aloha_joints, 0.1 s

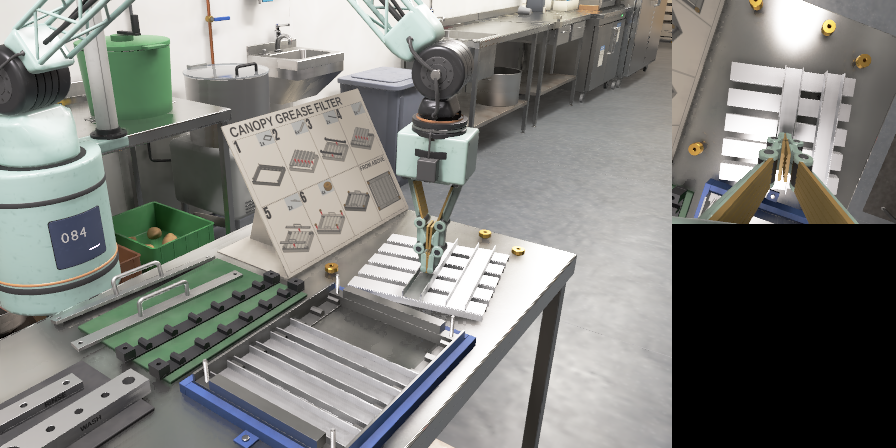R joints -16 51 84 0 45 -87, 893 244 913, -1 0 -100, 98 22 -1, 0. Torso joints 153. Base. Camera 1357 -640 1422, -56 73 -41, 79 61 0
[-0.274, 0.894, 1.465, 0.004, 0.788, -1.518, 0.00, 0.153, 0.000, 0.000, 0.000]

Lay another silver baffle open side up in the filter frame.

[-0.274, 0.897, 1.468, 0.004, 0.779, -1.518, 0.00, 0.153, 0.000, 0.000, 0.000]
